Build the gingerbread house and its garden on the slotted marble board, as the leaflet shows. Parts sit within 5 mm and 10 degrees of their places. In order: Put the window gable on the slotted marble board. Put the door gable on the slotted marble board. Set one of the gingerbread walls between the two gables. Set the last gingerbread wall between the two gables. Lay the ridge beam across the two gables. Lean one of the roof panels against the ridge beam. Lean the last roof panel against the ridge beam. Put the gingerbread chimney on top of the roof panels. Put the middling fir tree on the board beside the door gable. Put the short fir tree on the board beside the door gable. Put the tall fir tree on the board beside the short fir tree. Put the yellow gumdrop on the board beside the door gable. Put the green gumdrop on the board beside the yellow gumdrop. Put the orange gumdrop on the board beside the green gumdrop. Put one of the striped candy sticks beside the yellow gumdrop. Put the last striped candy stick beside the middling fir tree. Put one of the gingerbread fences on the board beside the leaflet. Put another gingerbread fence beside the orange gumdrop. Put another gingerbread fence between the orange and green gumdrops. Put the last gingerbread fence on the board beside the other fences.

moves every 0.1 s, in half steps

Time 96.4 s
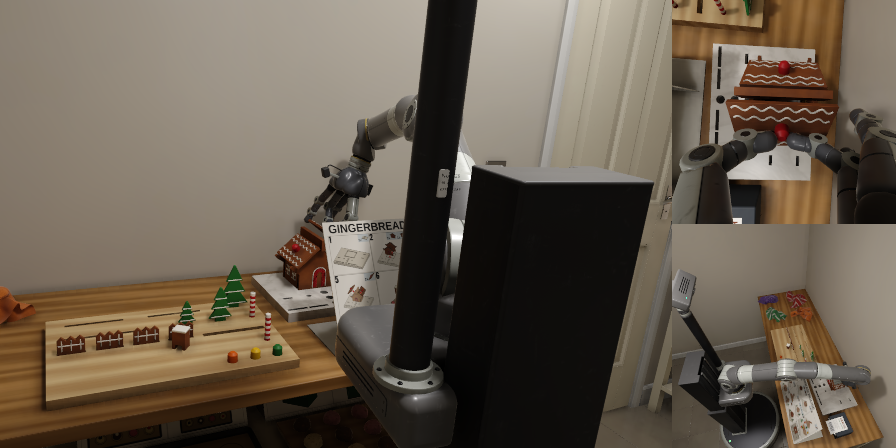C515 R508606630468594486455498589011t500479658i530595677m500514660r470595677e552521545

R503544503
R500520500
hold
hold
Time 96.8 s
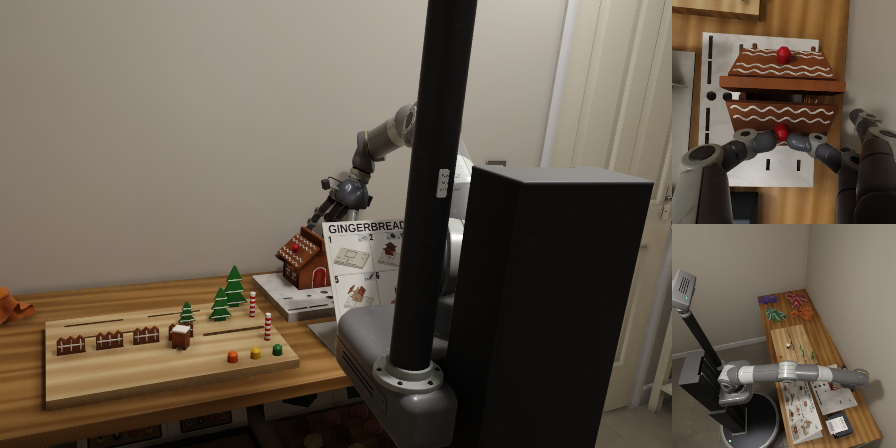C515 R508611630468594486455498589011t500479658i530595677m500514660r470595677e552523546

hold
R498500499
R496502498497500505500
R495502496496500509500
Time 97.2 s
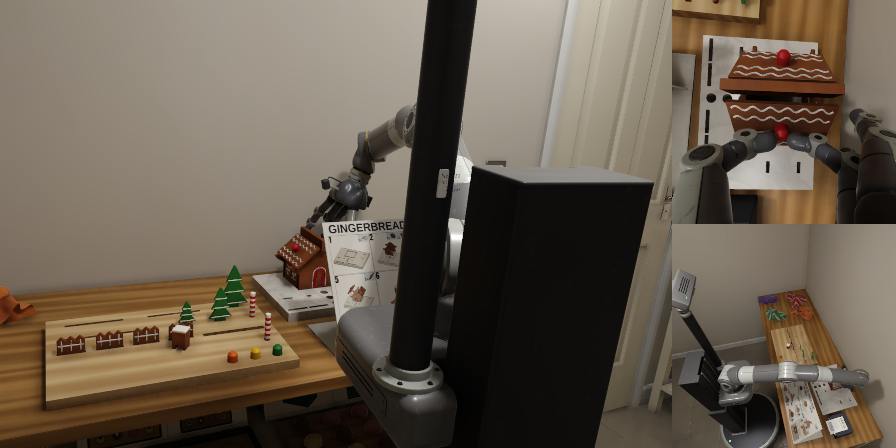C515 R507612630466593485455497589011t500479658i530595677m500514660r470595677e553524546

R495506496
R494506495498500504500
R491508496
R496506498
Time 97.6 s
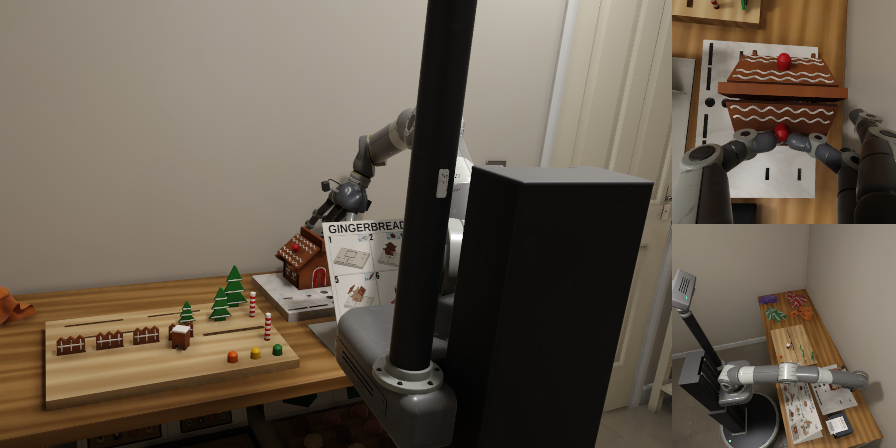C515 R506613629464592484455497589011t500480658i530595677m500514660r470595677e554525547

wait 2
R500498500t500505498m500492496
Rt500502499m500496498
Rt500499500m500501500
R502496501t500498500m500502500
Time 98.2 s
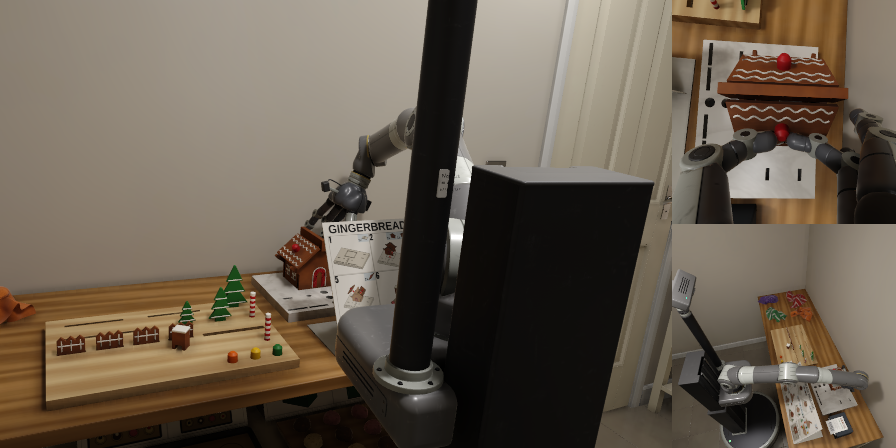C515 R506613629464592484455497589011t500479658i530595677m500514660r470595677e553525547

R509488504t500496500m500504500
R515480507t500492500i500510495m500510500r500510495
R514476504t500494500i500517491m500510500r500517491
R507474499i500517490r500517490
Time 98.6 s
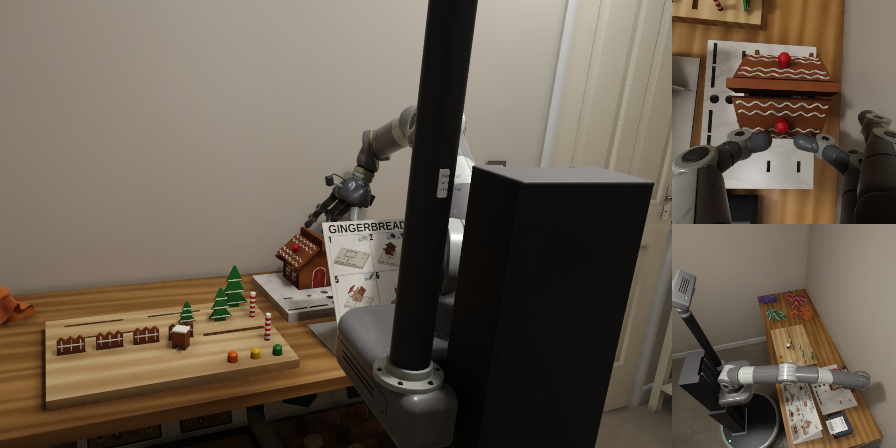C515 R509609630464592485455497589027t500473658i530607670m500523660r470607670e554524547

R495468487i500516489r500516489
R483464470i500514489r500514490e507458479
R468458454i500511492r500510492
R459458446r500506495
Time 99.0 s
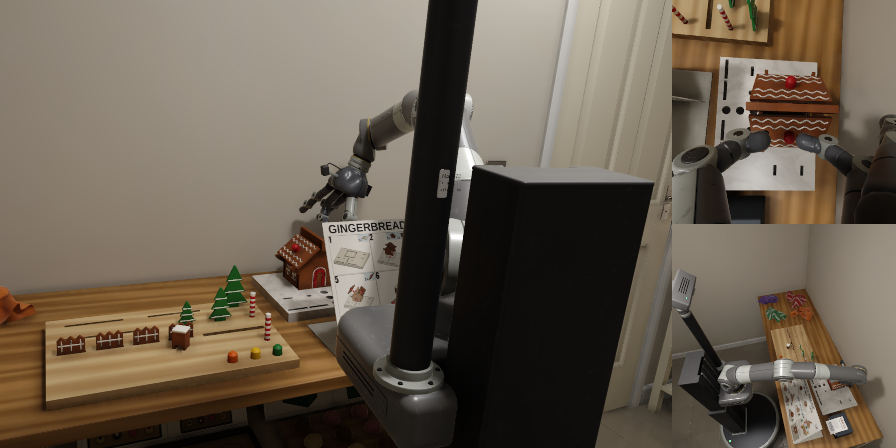C515 R504600622464592485455497589030t500472658i530623659m500525661r470622659e555515542

R455462446
R460468453i500501499
R470474464i500501499r500501499
R480482476
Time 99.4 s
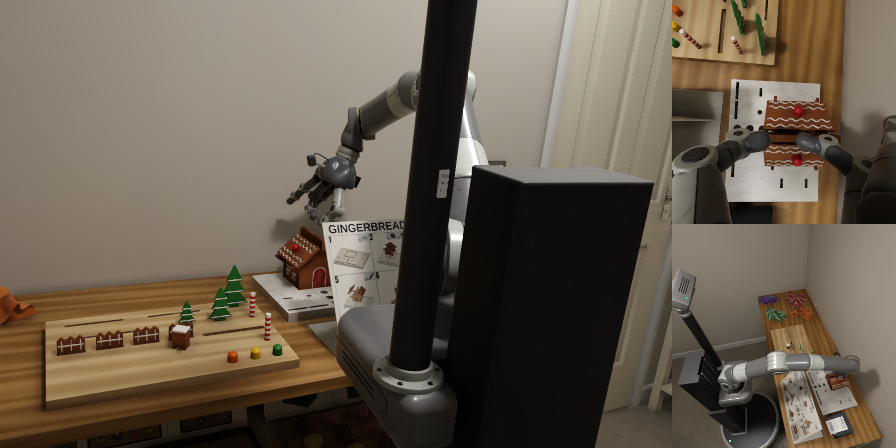C515 R496594613464592485455497589030t500472658i530624657m500525661r470624657e553504535

R491492487
hold
R500502500500500500500
hold
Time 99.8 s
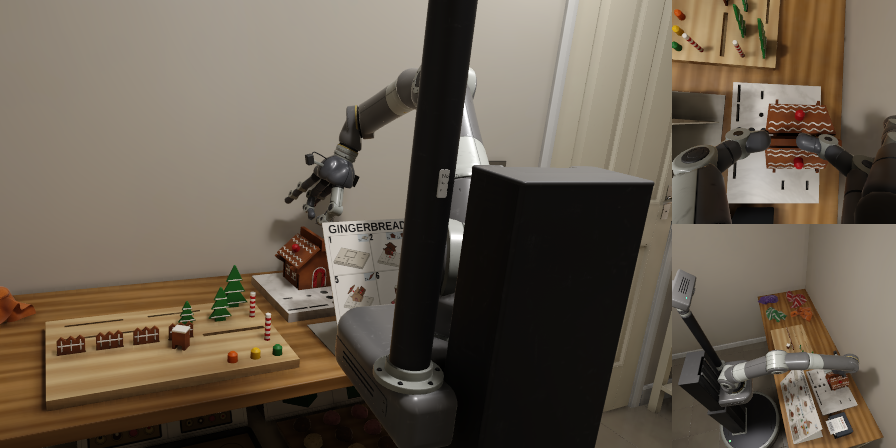C515 R495594612464592485455497589030t500472658i530625657m500525661r470625657e553503534

hold
Rm500501500
Rt500493508m500508507
Rt500473519m500528517
